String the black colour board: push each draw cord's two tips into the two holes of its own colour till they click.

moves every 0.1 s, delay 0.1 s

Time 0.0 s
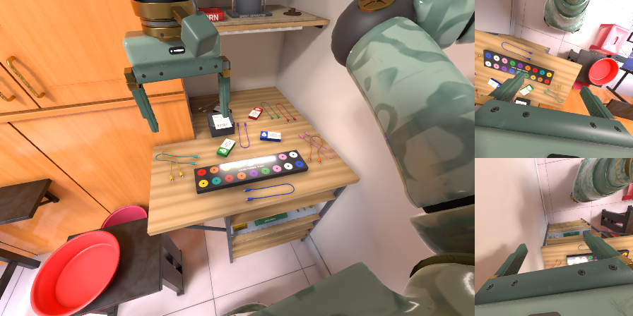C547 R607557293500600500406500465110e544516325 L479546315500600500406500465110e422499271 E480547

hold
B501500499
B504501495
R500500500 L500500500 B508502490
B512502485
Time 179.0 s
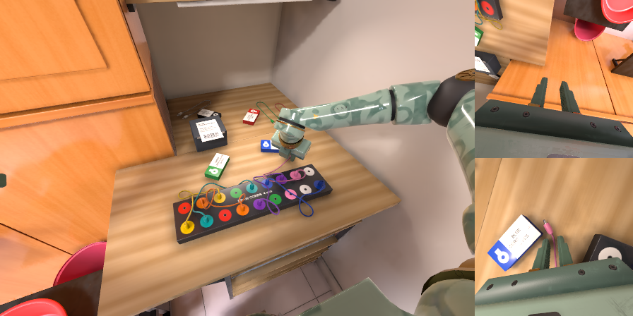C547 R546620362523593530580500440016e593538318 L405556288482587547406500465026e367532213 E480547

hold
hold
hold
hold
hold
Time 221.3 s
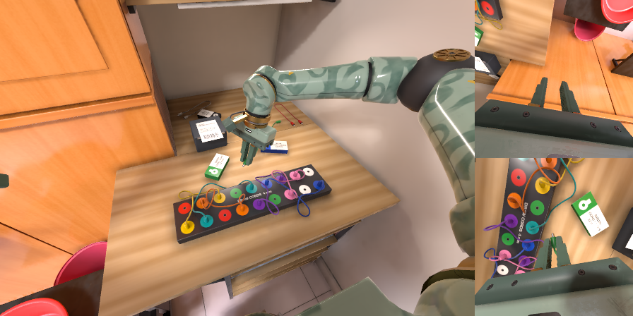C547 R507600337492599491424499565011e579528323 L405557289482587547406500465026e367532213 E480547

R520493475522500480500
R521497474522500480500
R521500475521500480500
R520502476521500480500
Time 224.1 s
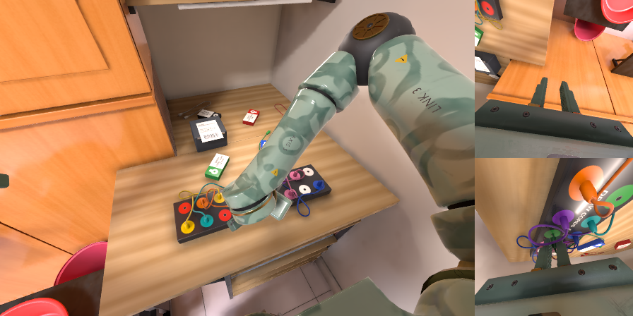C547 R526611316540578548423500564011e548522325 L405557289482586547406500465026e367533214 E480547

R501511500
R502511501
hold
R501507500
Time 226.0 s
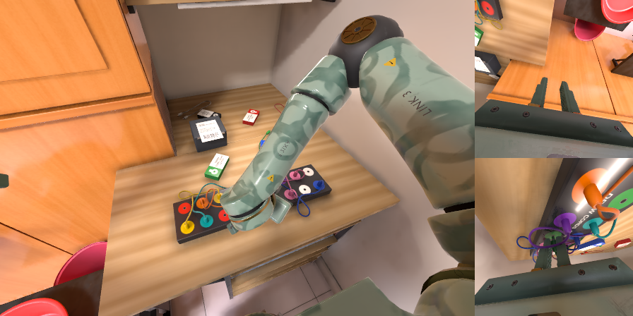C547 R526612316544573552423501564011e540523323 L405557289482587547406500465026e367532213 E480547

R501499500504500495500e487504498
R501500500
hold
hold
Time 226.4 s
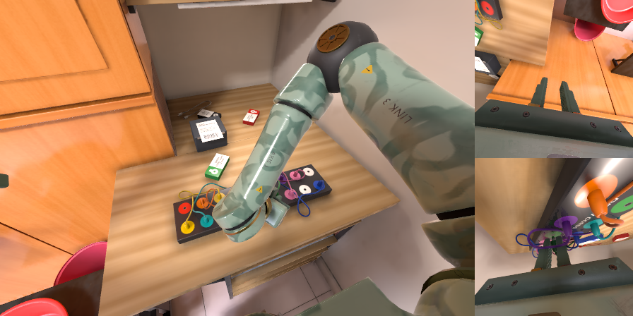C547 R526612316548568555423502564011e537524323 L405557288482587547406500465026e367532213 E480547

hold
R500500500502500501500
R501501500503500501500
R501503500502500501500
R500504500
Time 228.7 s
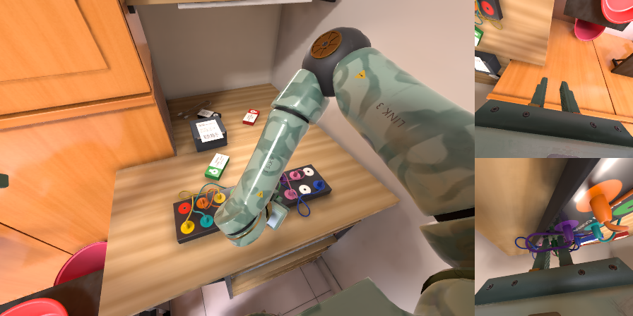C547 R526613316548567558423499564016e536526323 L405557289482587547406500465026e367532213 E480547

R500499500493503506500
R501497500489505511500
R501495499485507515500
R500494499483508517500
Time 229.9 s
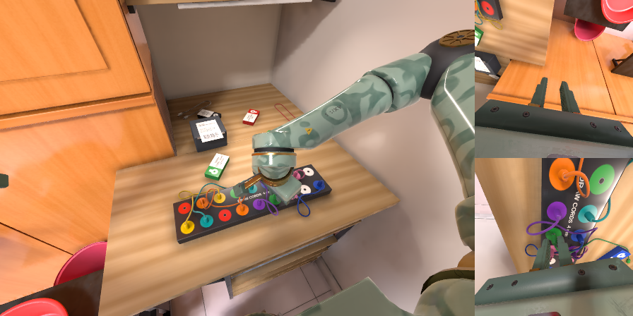C547 R526610316521596516438500578016e579527323 L405557288482587547406500465026e367532213 E480547

hold
hold
hold
R500499500
R500498500
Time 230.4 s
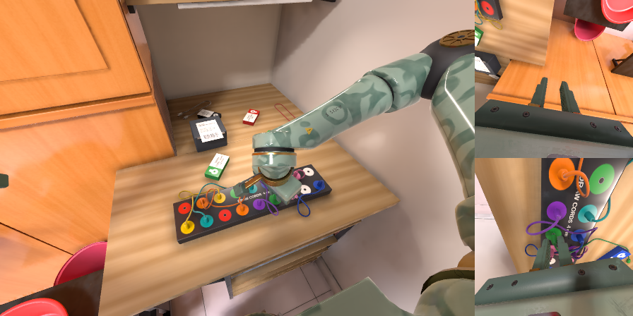C547 R526610316520597516438500578016e579527323 L405557288482587547406500465026e367532213 E480547

hold
hold
R500499500500500500484
hold
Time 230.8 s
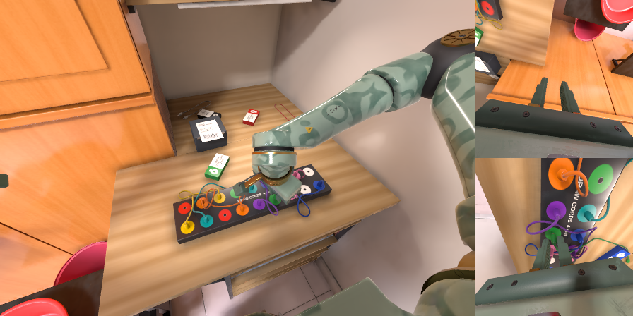C547 R526609316520597516438500578014e579526323 L405557288482587547406500465026e367532213 E480547

hold
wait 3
R501503499
R501506499
R501508500499500500500
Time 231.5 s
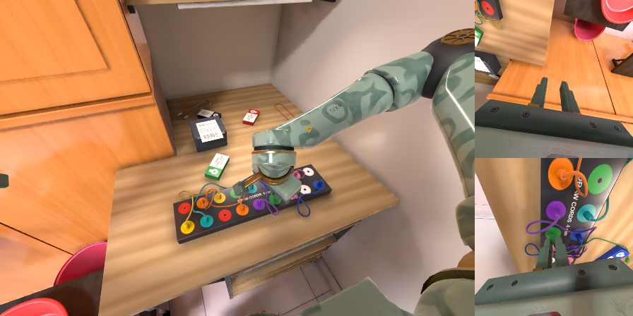C547 R526610316520596517438500578008e579527323 L405557289482587547406500465026e367532213 E480547

R502510500
R502512500
R503513500499500500500
R503514500 L501500501
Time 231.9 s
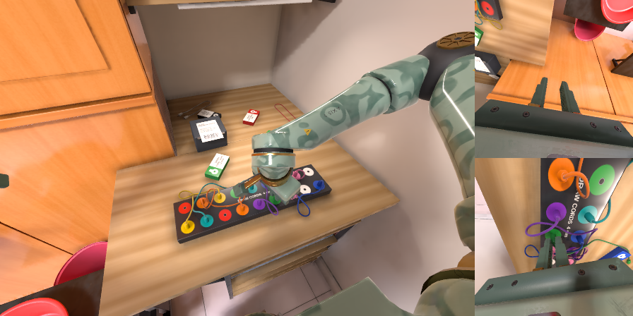C547 R526611317520596517438500578008e579528324 L405557289482586547406500465026e367533214 E480547

R503513500
R503509500
R502506500499500500500
R502503500
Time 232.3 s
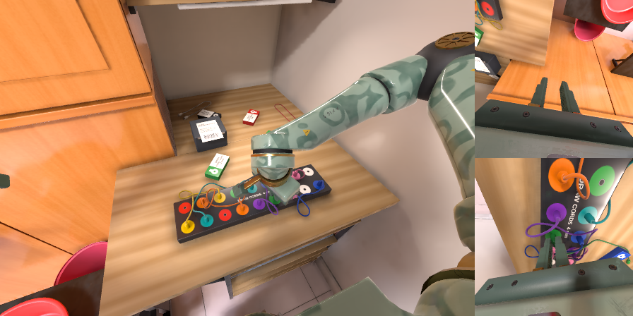C547 R526611316520597516438500578008e579527323 L405557289482587547406500465026e367533214 E480547

R502500500500500500500
hold
hold
R501500500
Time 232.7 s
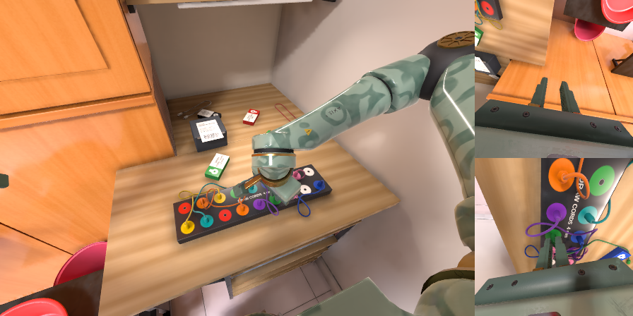C547 R526611316520597516438500578008e579527323 L405557288482587547406500465026e367532213 E480547

hold
R501500500500500500514
hold
R501500500
hold
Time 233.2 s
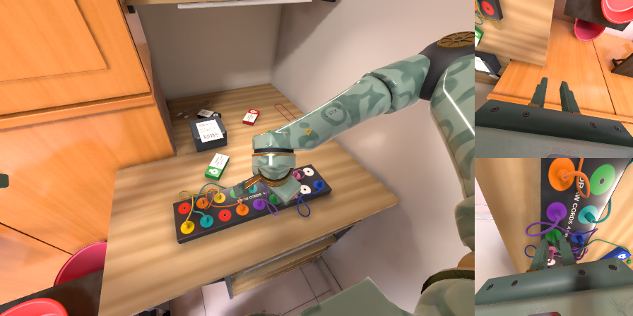C547 R526611316520597516438500578022e579527323 L405557288482587547406500465026e367532213 E480547

R500498499501500500504
R498488498503500502500
R496477498505501505500
R496472502508507507500
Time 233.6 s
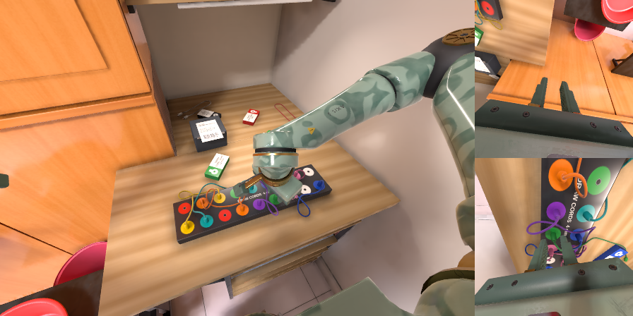C547 R525606316517597520438495579026e581525322 L405557288482587547406500465026e367532213 E480547

R498475508510514507500
R500484517510520507500
R502492523510524506500
R503496526510527506500
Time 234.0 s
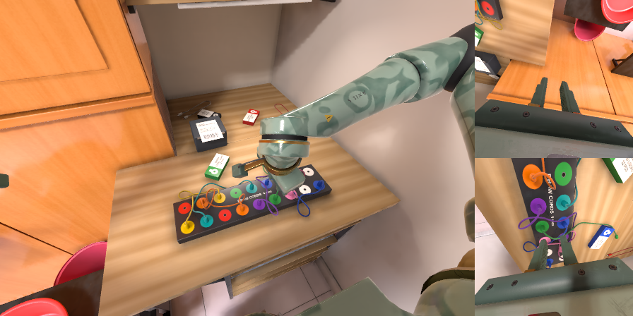C547 R525599322515594530463477590026e584523320 L405557288482587547406500465026e367532213 E480547

R502497527510527507500
R503498528510527508500
R503498528510526508500
R503499528511526507500
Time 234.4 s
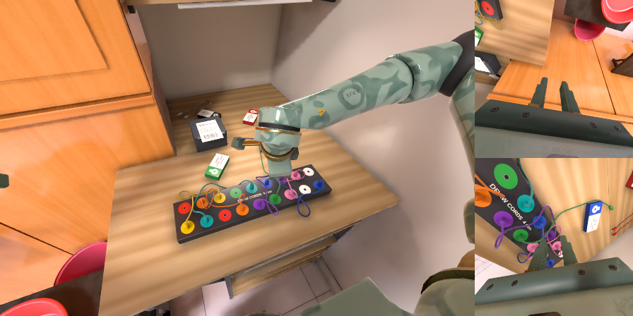C547 R526598334518592536503463593026e585525320 L405557288482587547406500465026e367532213 E480547

R502499528511527508500
R502499528511526509500
R503499529512526509500
R504499529513525508500
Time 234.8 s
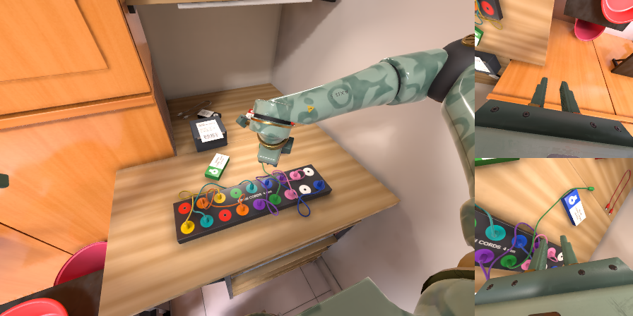C547 R527598346523588543543452577026e584528321 L405557288482587547406500465026e367532213 E480547

R503499529513525509500
R502499528513524510500e491502503
R503499528514524510500e490499503
R503499529515524510500e489496503
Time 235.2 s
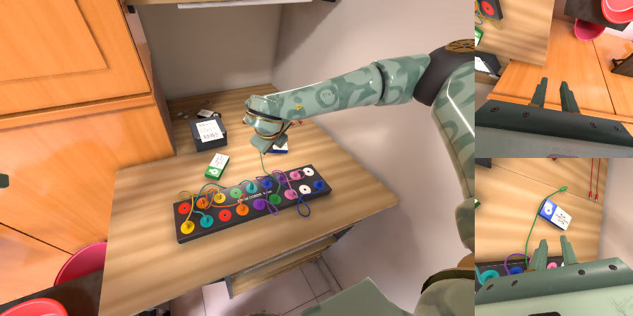C547 R528598359528582549572448545026e581529323 L405557288482587547406500465026e367532213 E480547

R503500530515523510500e486498504
R503499530515523510500e486500504
R503499529516523511500e485501504
R502499530517522511500e484502504
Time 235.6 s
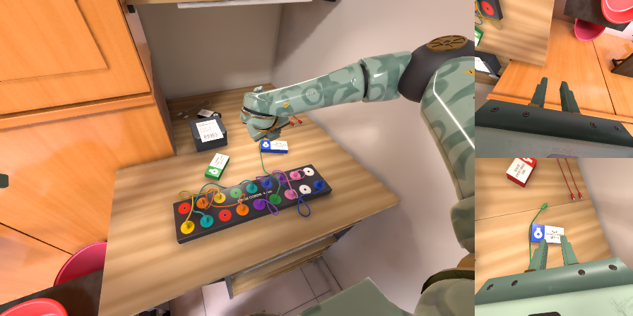C547 R529598371535575556589455506026e575529324 L405557288482587547406500465026e367532213 E480547

R503501530517521511500e483502504
R503502530517521511500e482505504
R503503529518520511500e480506504
R502505529519519511500e481509503
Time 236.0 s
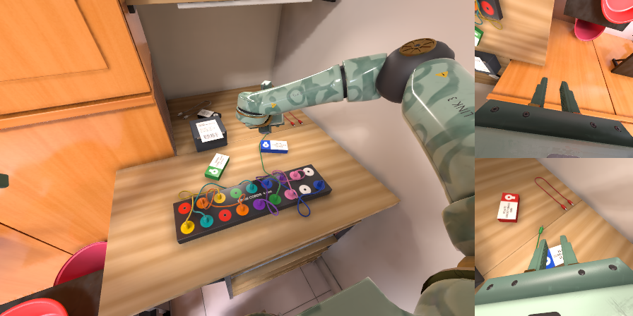C547 R530599385542567561591473468026e567531326 L405557288482587547406500465026e367532213 E480547

R502508529519518511500e478512503
R502513527518516510500e476516503
R502517524516513508500
R501521516511508505500
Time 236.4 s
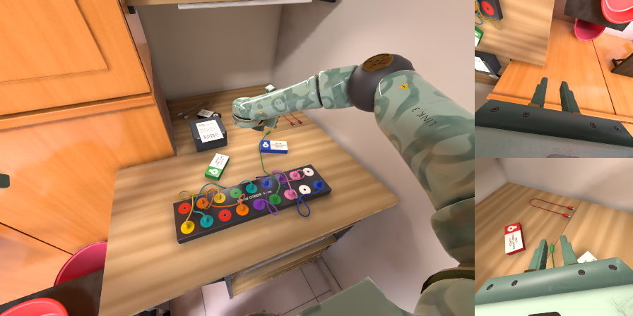C547 R531605396549557566581497442026e558538327 L405557289482587547406500465026e367532213 E480547

R501523508506504502500e486519500
R500520502e489512499
R499515500e492507499
R500508500
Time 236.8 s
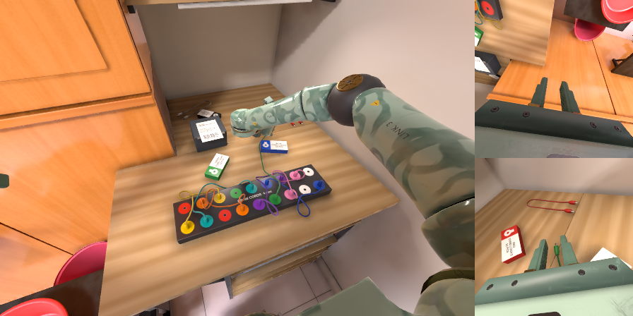C547 R531613399551554567579501439026e553544327 L405557289482587547406500465026e367532213 E480547

hold
hold
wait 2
R499507499499500499500
R499514498499501499500
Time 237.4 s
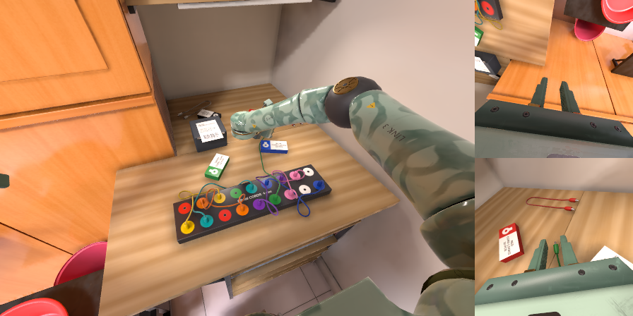C547 R531614399551554567579501439026e552545327 L405557289482587547406500465026e367532213 E480547

R499515498
R500511499
R500508499
R500505500
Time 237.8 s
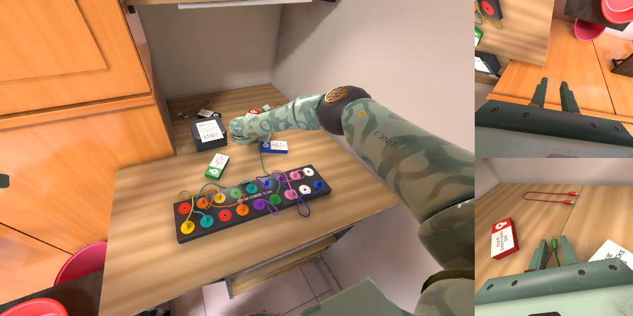C547 R530620398552554566579500438026e550549326 L405557289482587547406500465026e367532213 E480547

R500503500
hold
hold
R500501499499500500474
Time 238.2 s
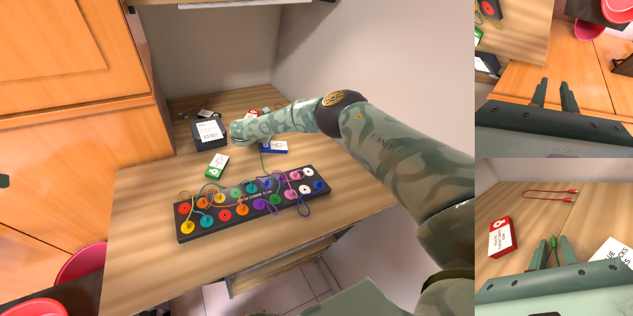C547 R530621398552554566579500438026e549550326 L405557289482587547406500465026e367533213 E480547

hold
hold
hold
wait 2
R501491497499501501500
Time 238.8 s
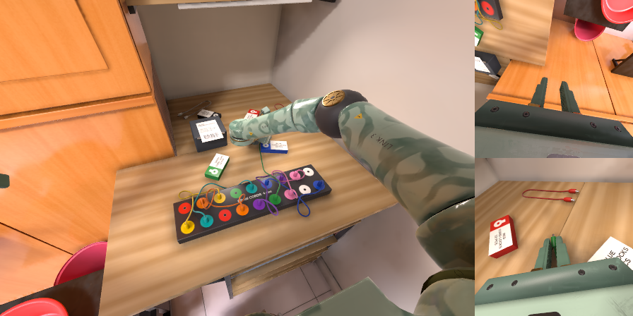C547 R530621398552554566579500438011e549550326 L405557289482587547406500465026e367532213 E480547

R499480493497501501500
R496468489492500500500
R493464483486497497500
R490465475480494494500
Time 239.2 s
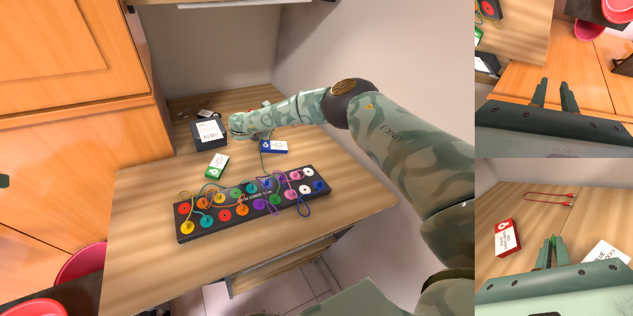C547 R529612395551560562579495439011e553539327 L405557289482587547406500465026e367532213 E480547

R487471468476491493500
R484477463474489493500
R483483460473486493500
R483490460473485493500
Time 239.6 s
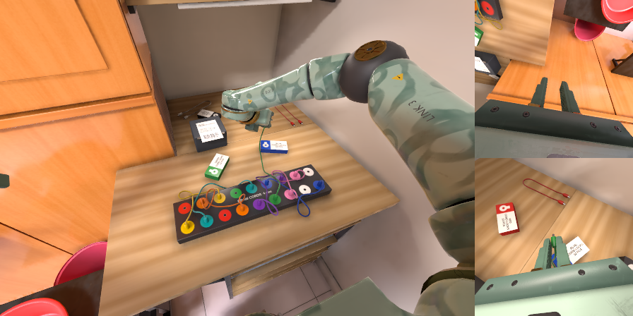C547 R523600381550573547585469458011e554527326 L405557289482587547406500465026e367532213 E480547

R483494461473484494500
R483497461474483495500
R483499461474482495500
R484500462474482496500
